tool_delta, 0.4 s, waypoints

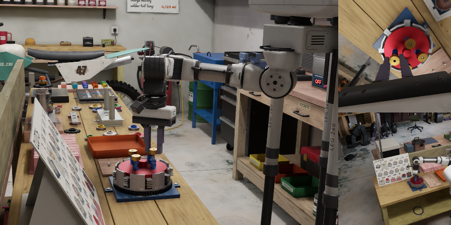R -33 385 1275, 0 100 0, -95 0 30, 23. Base. Camera 511, 1 22 98, 100 -2 0

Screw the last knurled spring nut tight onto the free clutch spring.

R500500514500500500477 B500500500
